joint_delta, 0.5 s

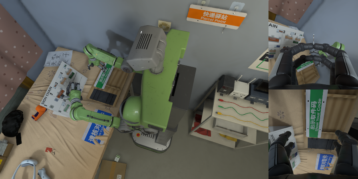R joints 1 9 62 39 130 136 -56, 587 -204 215, 4 2 -100, -100 -7 -4, 123, tips 18 -70 147, 18 69 147, -18 69 147, -18 -70 146. L joints 11 -28 78 74 86 -86 112, 587 82 444, 66 -72 -22, -42 -60 68, 0, tips 18 7 130, 18 -6 130, -18 -5 130, -18 6 130. Torso joints 755. Base. Camera -43 409 1416, 19 -38 -90, -95 -31 -7

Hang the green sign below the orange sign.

R541524398508548412563499i500500500m500500500r500500500 L460451504622289638445500t500497498i500507496m500507496r500493496 B500500500
